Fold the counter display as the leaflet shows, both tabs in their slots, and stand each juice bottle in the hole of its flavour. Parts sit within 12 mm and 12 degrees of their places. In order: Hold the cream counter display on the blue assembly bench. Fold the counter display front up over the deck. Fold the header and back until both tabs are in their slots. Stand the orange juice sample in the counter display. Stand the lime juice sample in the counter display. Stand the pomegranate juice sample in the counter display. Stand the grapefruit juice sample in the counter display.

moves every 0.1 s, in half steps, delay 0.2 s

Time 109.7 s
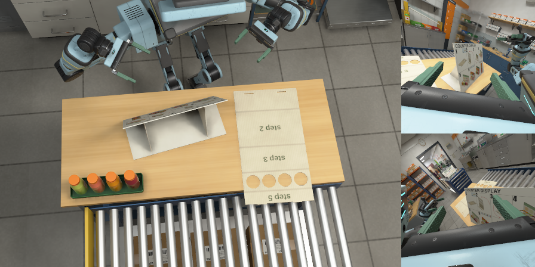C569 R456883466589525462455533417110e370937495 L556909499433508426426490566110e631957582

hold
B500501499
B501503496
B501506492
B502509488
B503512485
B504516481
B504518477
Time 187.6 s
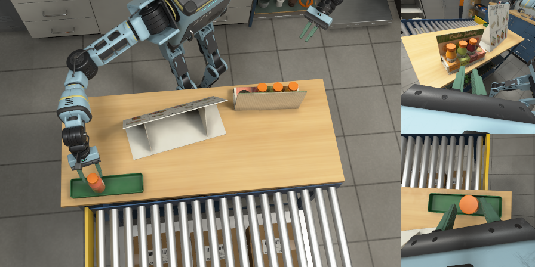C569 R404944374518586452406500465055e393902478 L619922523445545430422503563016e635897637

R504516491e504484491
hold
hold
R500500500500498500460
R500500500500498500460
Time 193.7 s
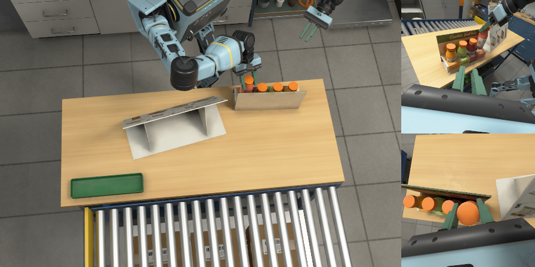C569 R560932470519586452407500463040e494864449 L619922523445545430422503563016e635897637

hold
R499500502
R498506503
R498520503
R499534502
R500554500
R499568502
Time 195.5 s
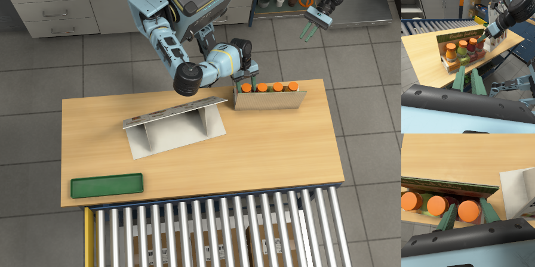C569 R559943472520586452407501463057e497873448 L619922523445545430422503563016e635898637

R463442498e460462496
R450452496502500501514e448468492
R443452496
R444456497500500500500
R468474498
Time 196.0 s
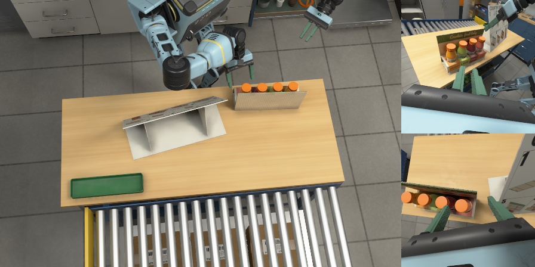C569 R550926472519586453407500463088e487860448 L619922523445545430422503563016e635897637

R491492499
hold
hold
L500500500500500500540
L500500500500500500540
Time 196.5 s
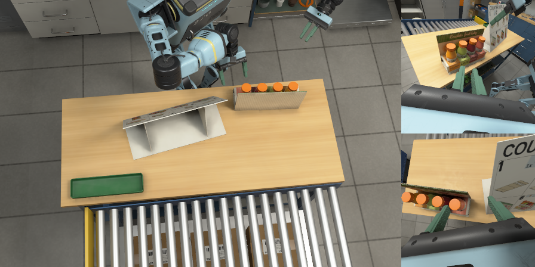C569 R544921472519586452407500463088e479857447 L619922523445545430422503563016e635897637

R500500500 L500500500500500500540
L500500500500500500540
L500500500500500500540
L500500500500500500540
L500500500500500500534
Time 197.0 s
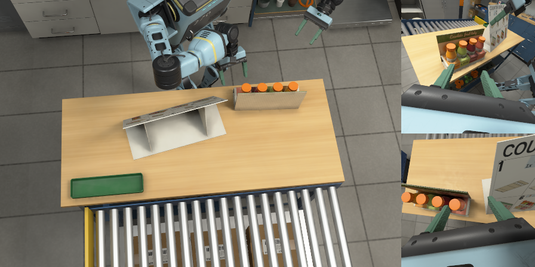C569 R544921472519586452407500463088e479857447 L619922523445545430422503563069e635897637

hold
hold
hold
hold
hold
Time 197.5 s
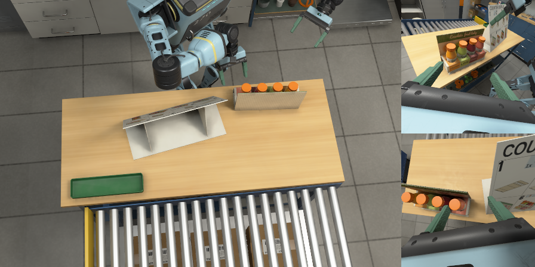C569 R544921472519586452407500463088e479857447 L619922523445545430422503563110e635897637

hold
hold
hold
hold
hold
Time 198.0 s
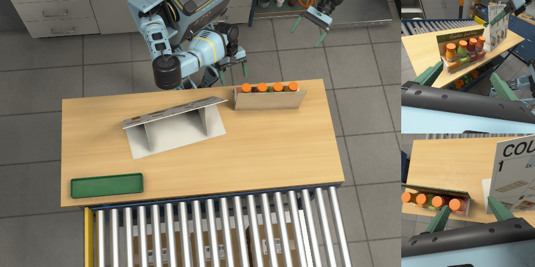C569 R544921472519586452407500463088e479857447 L619922523445545430422503563110e635897637

done
